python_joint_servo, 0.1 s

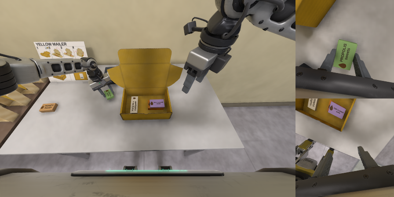R joints 92 46 -76 123 -80 103 39, 346 -150 301, 0 0 -100, 64 -77 0, 66. L joints 80 37 -111 64 -74 62 -127, 515 252 39, -7 -16 -98, -51 85 -10, 44. Torso joints 458. Base. Head 0 54. Camera 113 0 541, 58 0 -81, 0 -100 0
right.servo_j([1.607, 0.796, -1.319, 2.148, -1.394, 1.790, 0.679])
right.gripper.move(0.066)
left.servo_j([1.389, 0.644, -1.935, 1.120, -1.299, 1.076, -2.217])
left.gripper.move(0.044)
torso.move(0.458)
base.move(0.000, 0.000, 0.000)
head.move(-0.002, 0.948)

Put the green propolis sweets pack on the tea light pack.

left.servo_j([1.489, 0.762, -1.983, 1.342, -1.328, 1.092, -2.159])
left.gripper.move(0.035)
